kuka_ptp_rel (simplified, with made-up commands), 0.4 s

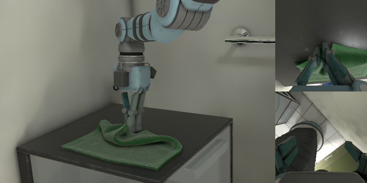R joints -7 0 90 0 -83 0, 266 -212 769, 0 0 -100, 0 -100 0, 120. L joints 49 15 31 4 -86 115, 476 366 899, -10 9 -99, -79 -61 2, 5. Torso joints 483. Camera -444 525 1227, 95 -19 -25, -21 -98 -6

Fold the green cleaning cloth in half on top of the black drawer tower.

R: PTP_REL {A1 -0.08, A2 -0.02, A3 0.11, A4 -0.02, A5 0.00, A6 0.00}
L: PTP_REL {A1 -3.89, A2 6.86, A3 9.90, A4 15.01, A5 -5.67, A6 -8.77}
L: GRIP(6.8)
